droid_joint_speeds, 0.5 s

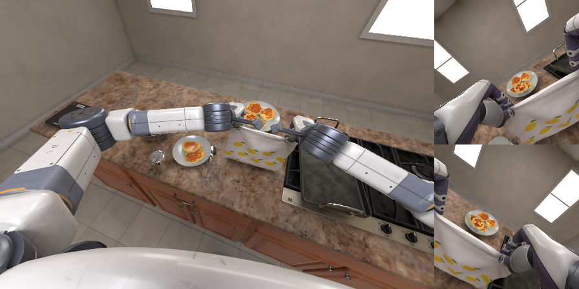R joints 50 50 -60 126 -161 83 -103, 548 -185 1181, 28 5 -96, 95 -18 26, 0, tips 16 35 125, 20 50 126, 7 50 126, -12 47 122, -27 49 109. L joints 71 28 -83 109 25 -71 77, 582 -3 1181, 24 -14 -96, -95 18 -26, 0, tips 18 -38 125, 22 -53 126, 5 -50 126, -12 -47 121, -27 -49 109. Torso joints 924. Base. Head 9 52. Camera 125 11 1629, 62 9 -78, 15 -99 0

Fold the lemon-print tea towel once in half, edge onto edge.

[0.12, 0.04, -0.50, 0.07, -0.09, 0.05, 0.40, 1.00, 0.000, 0.000, 0.000, 0.000, 0.000, 0.000, 0.000, 0.000, 0.000, 0.000, 0.000, 0.000, 0.000, 0.000, 0.000, -0.16, 0.07, -0.13, 0.12, -0.10, 0.00, 0.12, 1.00, 0.000, 0.000, 0.000, 0.000, 0.000, 0.000, 0.000, 0.000, 0.000, 0.000, 0.000, 0.000, 0.000, 0.000, 0.000, 0.001, 0.000, 0.000, 0.000, 0.00, 0.00]
